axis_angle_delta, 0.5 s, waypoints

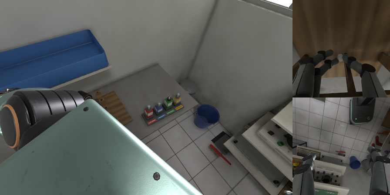R 375 -403 368, 0 0 -100, 0 100 0, 126, tips 0 -75 146, 12 74 147, -12 74 147. L 224 575 66, 17 -1 -99, 34 94 5, 15, tips 0 11 145, 12 -28 146, -12 -13 145. Base. Head 40 55. Camera 107 47 875, 44 37 -82, 64 -77 0

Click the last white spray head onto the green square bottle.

right position: 0.0 0.0 0.0; rotation: 0.68 0.73 -0.04 0.1
left position: -3.2 0.4 -2.6; rotation: -0.73 -0.43 -0.52 0.9; gripper: 0.0; thumb: 0.0 -0.4 -0.3; index: 0.0 0.2 0.0; middle: 0.0 0.8 -0.3
base: -0.1 0.1 0.0
head: -0.1 0.0
